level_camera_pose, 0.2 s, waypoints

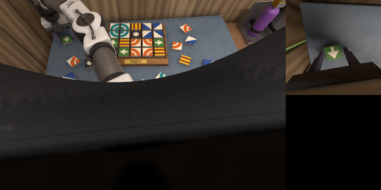R -416 562 589, 0 100 1, 94 0 35, 64. Base. Head -6 66. Camera 581, 0 91 41, 100 0 0
R396640397500600501594500535064 B500500500 E500500

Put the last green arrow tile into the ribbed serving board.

R396640397500600501594500535024
